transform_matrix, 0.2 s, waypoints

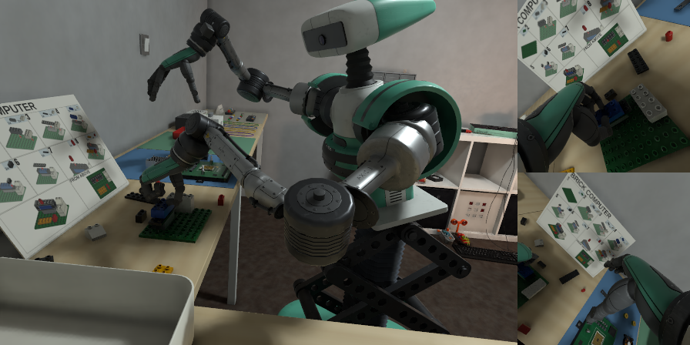R 560 -144 280, 0 0 -100, 100 0 0, 96, tips 15 -12 123, 21 106 124, 4 106 125, -13 107 122, -28 104 102. L 572 62 51, 0 -1 -100, -97 26 -1, 8, tips 17 -31 107, 18 -62 108, 6 -45 63, -10 -43 56, -22 -42 51. Base. Camera 464 778 379, -15 -94 -31, -99 14 6
right matrix: 0.000 1.000 0.000 0.560 1.000 0.000 -0.001 -0.144 -0.001 0.000 -1.000 0.280; gripper: 0.096; thumb: 0.015 -0.012 0.123; index: 0.021 0.106 0.124; middle: 0.004 0.106 0.125; ring: -0.013 0.107 0.122; little: -0.028 0.104 0.102
left matrix: -0.260 -0.966 0.003 0.572 -0.966 0.260 -0.011 0.062 0.010 -0.006 -1.000 0.051; gripper: 0.008; thumb: 0.017 -0.031 0.107; index: 0.018 -0.062 0.108; middle: 0.006 -0.045 0.063; ring: -0.010 -0.043 0.056; little: -0.022 -0.042 0.051
base: 0.000 0.000 0.000

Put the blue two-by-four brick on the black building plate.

left matrix: -0.260 -0.966 0.002 0.572 -0.966 0.260 -0.010 0.062 0.009 -0.004 -1.000 0.042; gripper: 0.000; thumb: 0.017 -0.037 0.104; index: 0.018 -0.057 0.106; middle: 0.006 -0.045 0.062
